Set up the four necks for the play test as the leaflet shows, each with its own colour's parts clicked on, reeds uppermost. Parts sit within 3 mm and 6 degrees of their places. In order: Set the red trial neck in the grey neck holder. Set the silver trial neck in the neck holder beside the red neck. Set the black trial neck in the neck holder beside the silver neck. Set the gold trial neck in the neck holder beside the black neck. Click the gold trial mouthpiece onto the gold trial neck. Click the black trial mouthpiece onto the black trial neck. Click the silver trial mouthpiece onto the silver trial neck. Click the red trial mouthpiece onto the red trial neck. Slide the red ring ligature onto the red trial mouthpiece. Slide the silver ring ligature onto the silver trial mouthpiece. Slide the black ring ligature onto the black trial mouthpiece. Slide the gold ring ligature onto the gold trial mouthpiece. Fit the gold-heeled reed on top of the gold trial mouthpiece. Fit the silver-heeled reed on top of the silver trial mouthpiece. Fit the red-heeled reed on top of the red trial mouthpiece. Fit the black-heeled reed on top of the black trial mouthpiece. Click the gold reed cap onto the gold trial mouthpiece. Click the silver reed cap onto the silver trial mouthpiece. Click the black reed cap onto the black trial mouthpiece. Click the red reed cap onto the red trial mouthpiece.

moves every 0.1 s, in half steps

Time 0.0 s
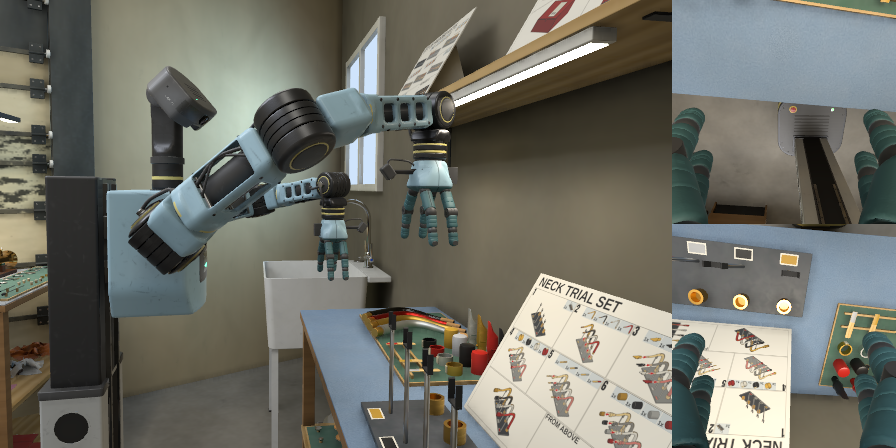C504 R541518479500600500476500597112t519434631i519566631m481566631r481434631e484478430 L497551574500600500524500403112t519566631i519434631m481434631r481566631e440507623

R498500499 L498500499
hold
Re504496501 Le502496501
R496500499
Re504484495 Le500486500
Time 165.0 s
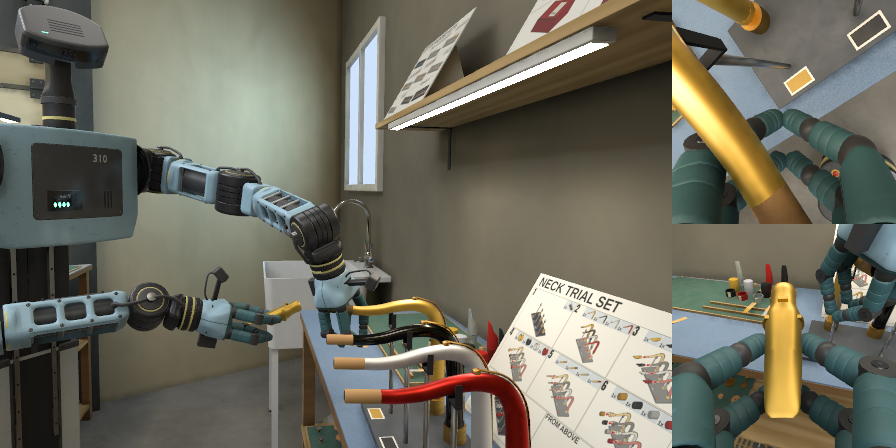C504 R469563483590525537538498408018t519482630i519517630m481505625r481495625e354546425 L507566476530593522453534418000t519506630i519492630m481495630r481509630e446501525

Ri498453461 L491504508502504501500
Ri498453461 L489502509503506499500
Ri498453461 L489504509504508499500
Ri498454461 L493504508504508499500
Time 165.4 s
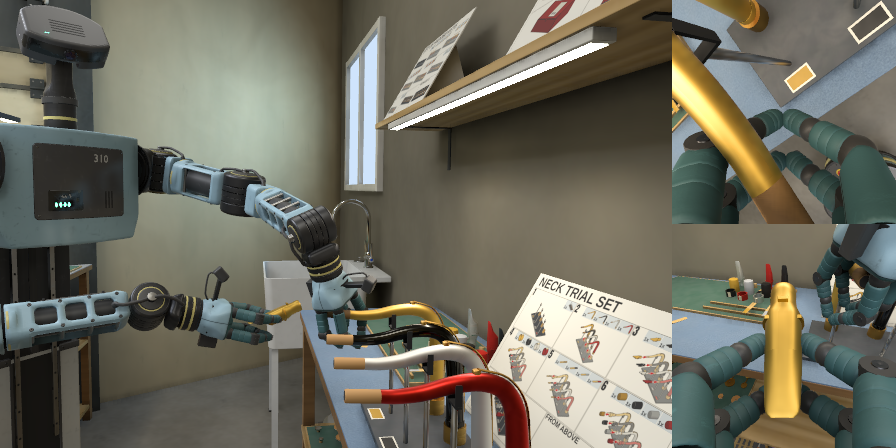C504 R469563484590525537538498408018t519482630i519517630m481505625r481495625e353546425 L506566477531593522451535420000t519506630i519492630m481495630r481509630e448501528

Ri498454462 L493506508504508499500
Ri498454462 L496506507504508499500
Ri498453461 L493506508504508499500
Ri498453461 L495506509504508499500
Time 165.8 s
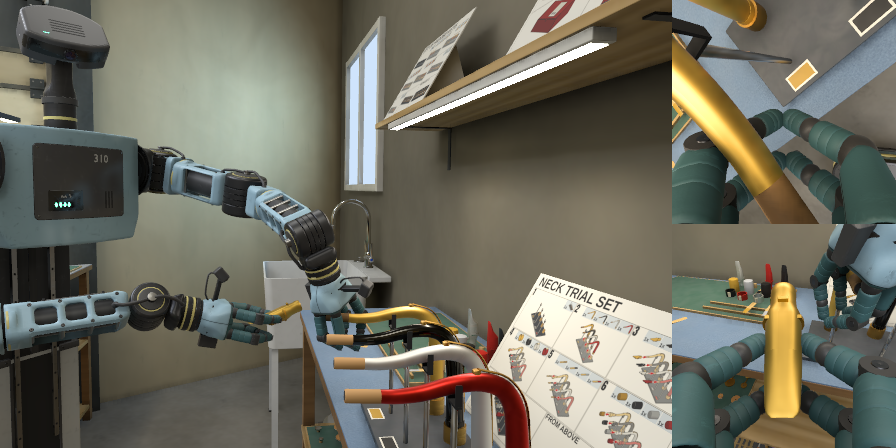C504 R469563483590525537538498408018t519482630i519517630m481505625r481495625e353546425 L506568478532592523447538424000t519506630i519492630m481495630r481509630e448502529

Ri498453462 L495506509503508499500
Ri498454462 L496504507503506499500
Ri498454462
Ri498453462
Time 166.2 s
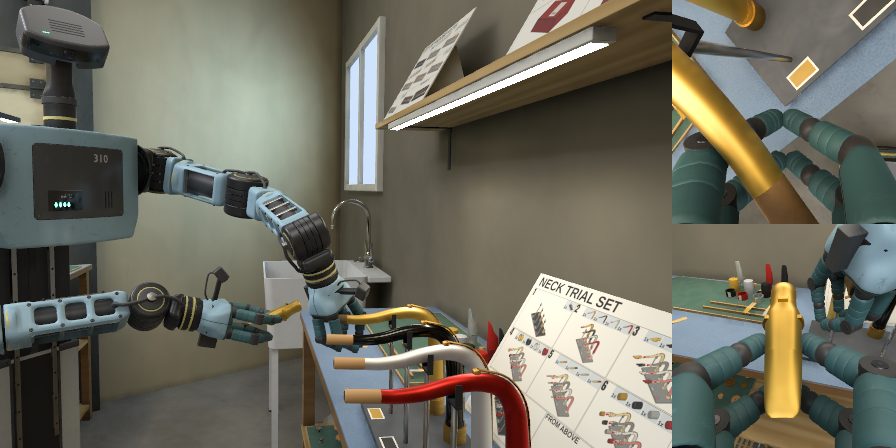C504 R469563483590525537538498408018t519483630i519517630m481505625r481495625e353546425 L506569479534591523445539426000t519506630i519492630m481495630r481509630e449502531

Ri498453462
Ri498453462
Ri498453462
Ri498453462 Lm500502499r500498499
Ri498453462 Lt500506500i500496500m500495501r500504500
Ri498453462 Lt500517501i500485501m500483502r500514501
Ri498453462 Lt500523501i500478501m500476501r500520501
Ri498453462 Lm500479501r500519501
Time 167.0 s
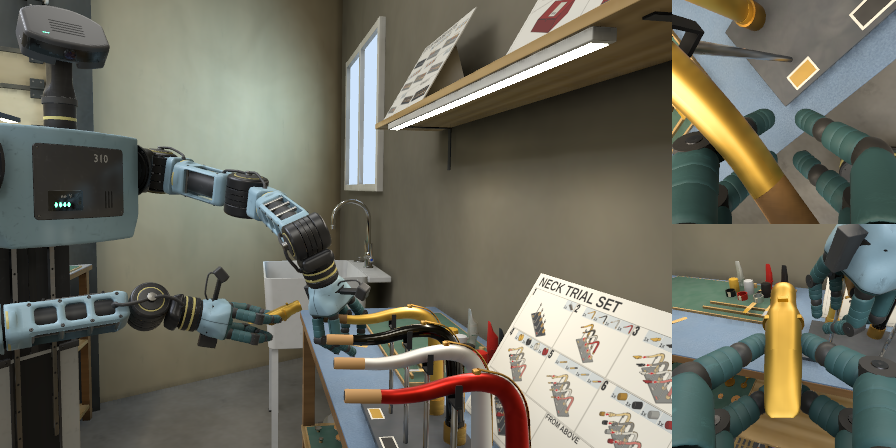C504 R469563483590525537538498408018t519482630i519517630m481505625r481495625e353546425 L506569479534591524445539427022t519520631i519482631m481483631r481519631e449502531

Ri498453462 Lr500512500
Ri498453462
Ri498454462
Ri498454462
Ri498453462
Ri498453462
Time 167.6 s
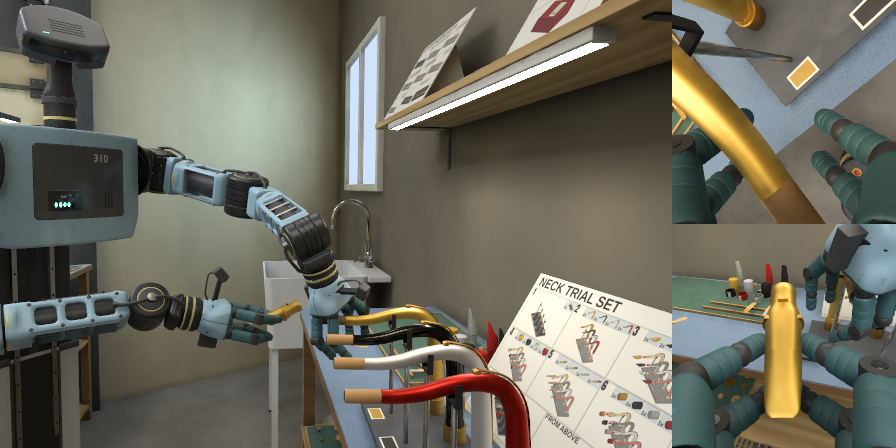C504 R469563483590525537538498408018t519482630i519517630m481505625r481495625e353546425 L506569479534591524445539427043t519530631i519470631m481470631r481530631e449502531

Ri498453462 L496498499493492502500
Ri498454462 L497498497484484503500
Ri498454462 L497496495477474505500
Ri498453462 L497494495472470508500
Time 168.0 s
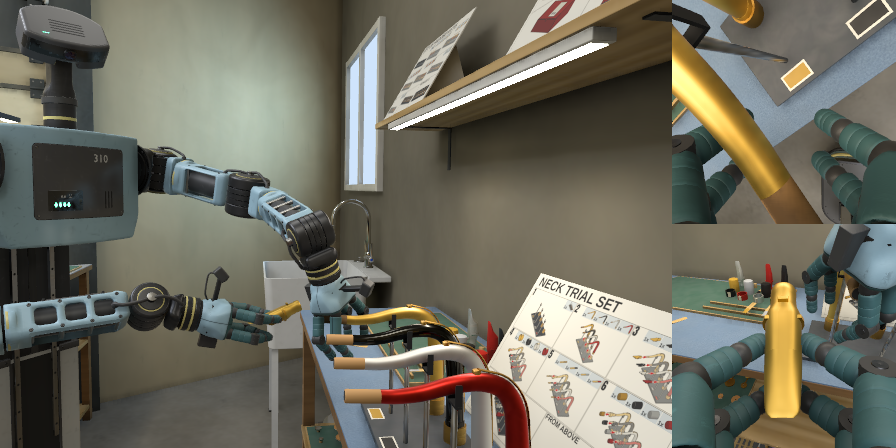C504 R469563483590525537538498408018t519483630i519517630m481505625r481495625e353546425 L505569478529594518452531418043t519530631i519470631m481470631r481530631e450502532

Ri498453462 L499488491472468508500
Ri498453462 L501486492470468507500
Ri498454462 L502484492470468507500
Ri498454462 L504482493470468509500
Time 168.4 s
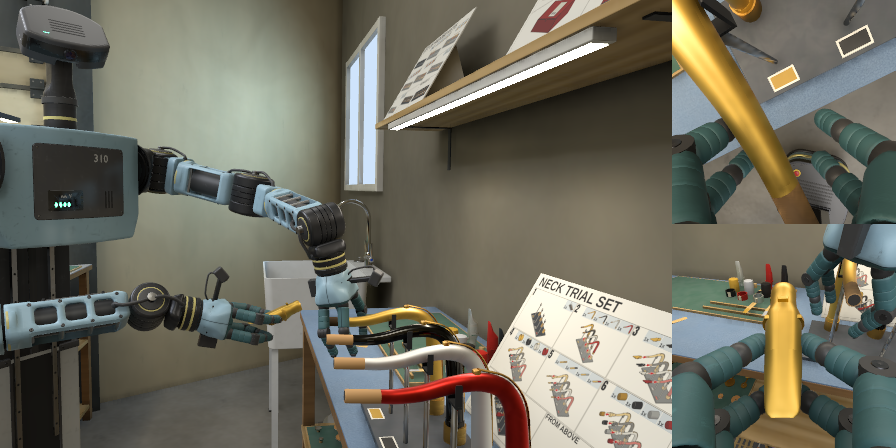C504 R469563483590525537538498408018t519483630i519517630m481505625r481495625e353546425 L506567476522597507468514406043t519530631i519470631m481470631r481530631e451502535

Ri498454462 L509480497470468509500
Ri498453462 L513476500470468507500
Ri498453462 L514474502470468507500
Ri498454462 L514470502470470507500t500494500i500505500m500506500r500495500
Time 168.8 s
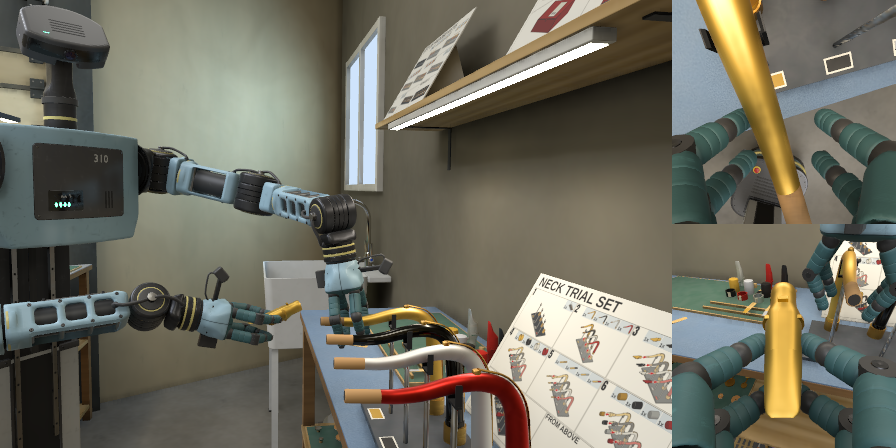C504 R469563483590525537538498408018t519482630i519517630m481505625r481495625e353546425 L508563475518598493487495401043t519530631i519470631m481470631r481530631e453501540

Ri498454462 L516466509472470508500
Ri498454462 L518462514475472507500i500505500r500495500
Ri498453462 L520462517477474507500t500497499i500504499m500504499r500496499
Ri498453462 L516466516479478506500t500500499i500502500m500501500r500498500
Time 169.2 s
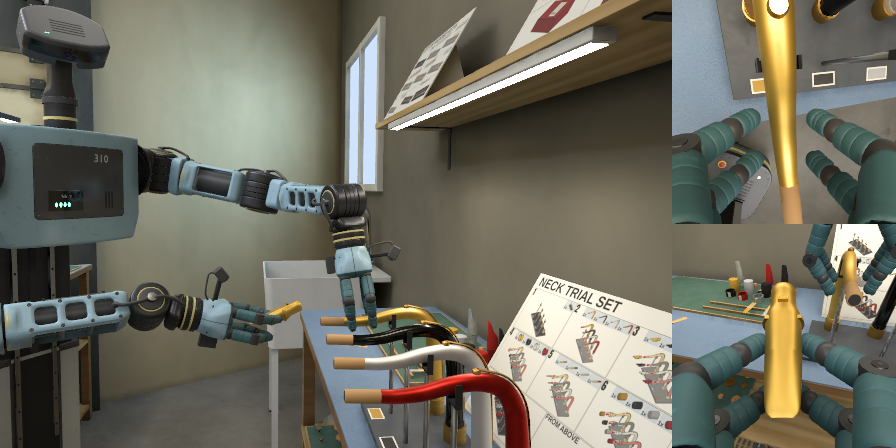C504 R469563484590525537538498408018t519482630i519517630m481505625r481495625e353546425 L512557477516597482502482402033t519524631i519475631m481476631r481526631e455501547

Ri498454462 L510478509
Ri498454462 Lt500501500
Ri498454462
Ri498454462
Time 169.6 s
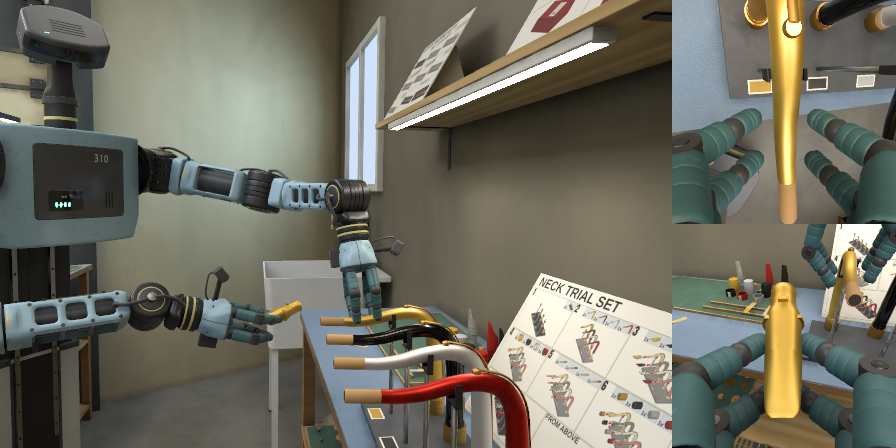C504 R469563484590525537538498408018t519483630i519517630m481505625r481495625e353546425 L513555477515596477508476403032t519524631i519476631m481476631r481525631e456500549

Ri498454462
R496498499499502502500i498454462 Li500501500m500502499r500499500
R497494491499506508500i498454462 L497500501t500497499i500506498m500507498r500494498
R496490480498512518500i498454462 L498502499500498500500t500500501i500501500m500501500r500499500
R497488470495518528500i498454462e524476476 L497504497t500497500i500505499m500505499r500495499
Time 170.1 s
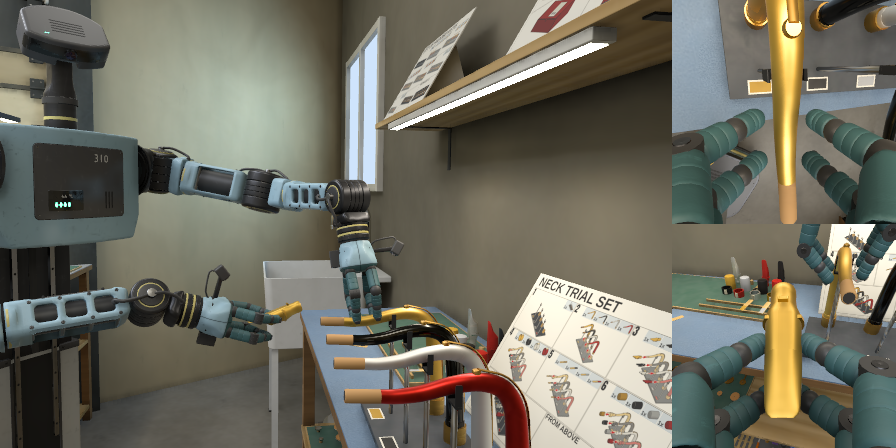C504 R469562482590529534535499407018t519483630i519517630m481505625r481495625e354545424 L513555477515596477508476403028t519523630i519479630m481480630r481522630e456500549

R499486464495522534500i498454462 L497504497498498499500t500501501i500499501m500499501r500501501
R508486463494524538500i498454462 Lt500497499i500504499m500504499r500495499
R514486463494524538500i498454462 Lt500499500i500498501m500498501r500501501
R521486469495524536500i498454462 L497500501
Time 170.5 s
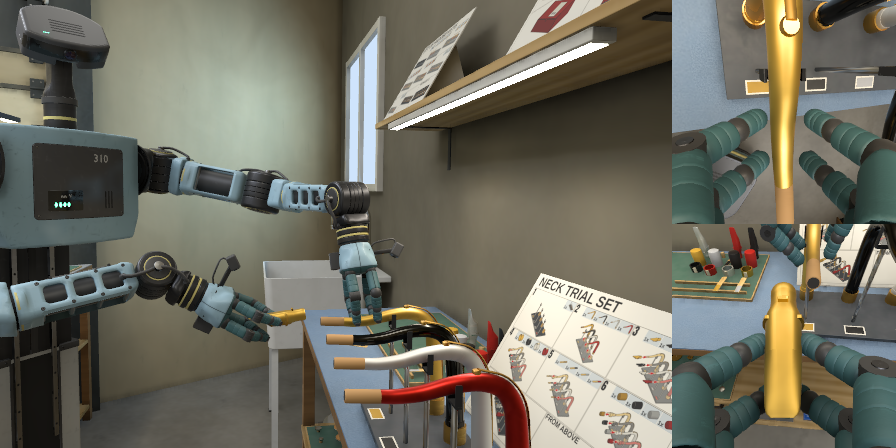C504 R470561476586546522524502403018t519483630i519517630m481505625r481495625e360540421 L513556477516596477509475403026t519522631i519480630m481481630r481520630e456501549

R521488473495520530500i498454462
R515490486498512518500i498454462 Lm500498500
R506494494499506508500i498454462 Lr500501500
Ri498454462
